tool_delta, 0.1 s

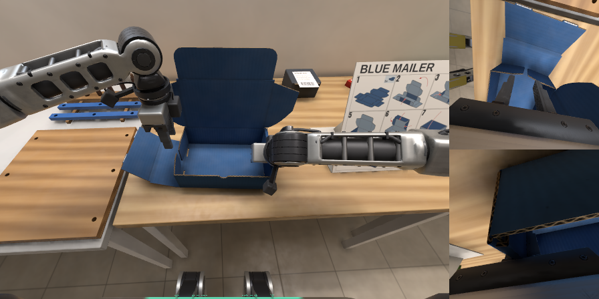R 125 445 324, 1 85 53, -100 0 3, 10. L -142 346 312, 0 100 -3, -3 3 100, 38. Base. Head 0 52. Camera 476, 0 79 62, 100 0 0

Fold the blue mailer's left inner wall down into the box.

R507499508500500500499 L526501499501500467492 B500500500
